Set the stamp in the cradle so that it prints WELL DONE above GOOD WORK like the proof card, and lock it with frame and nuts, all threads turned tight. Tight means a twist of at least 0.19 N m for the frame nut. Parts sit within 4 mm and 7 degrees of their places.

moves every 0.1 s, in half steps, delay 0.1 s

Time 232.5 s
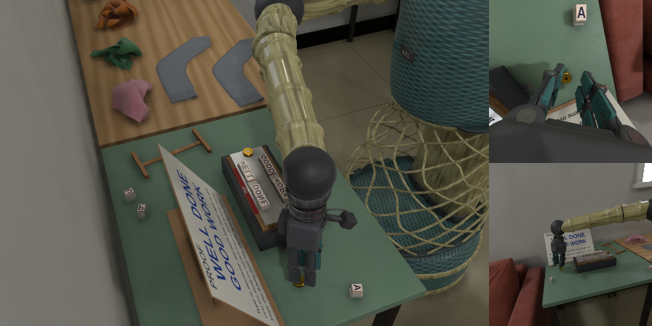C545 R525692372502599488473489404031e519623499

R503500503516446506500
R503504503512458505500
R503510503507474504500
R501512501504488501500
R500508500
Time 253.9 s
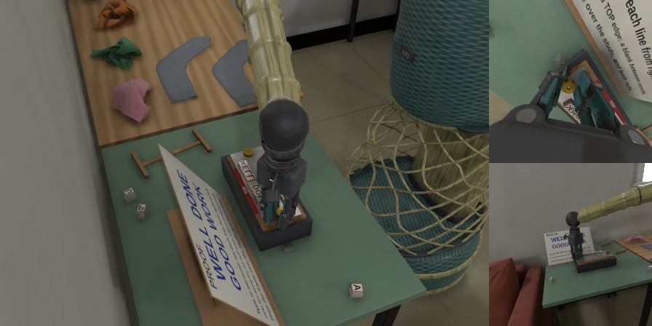C545 R514684400500600500417500556024e511601518

R497500503500534500500
R499500501500514500500
hold
hold
R501500499500472500510
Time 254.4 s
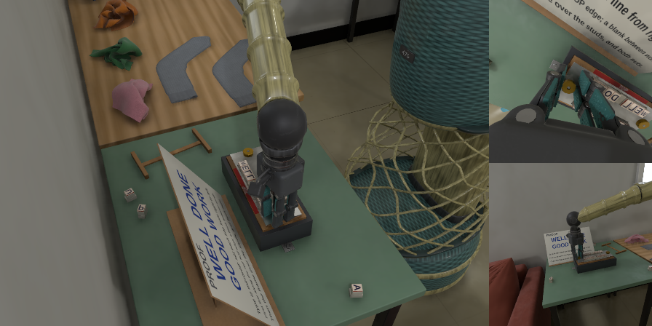C545 R513684401500600500445500584024e512598518

R504500496500442500505
R505500494500420500500
R508500494500404500500
R508500497499396501500
R511500500499394501500
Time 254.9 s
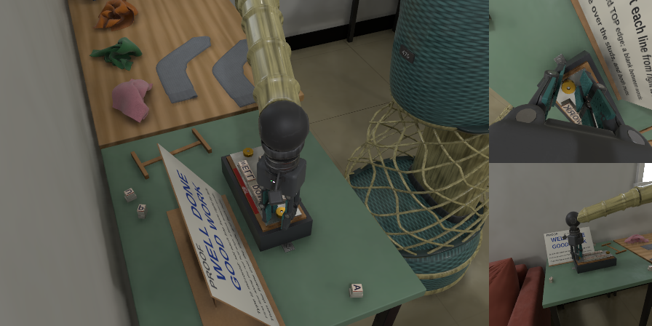C545 R514684400500600500408500540030e510603518

R510500501500396500500
R510500501501396501500
R510500504500396500500
R509500505500396500500
R507498507500394500500
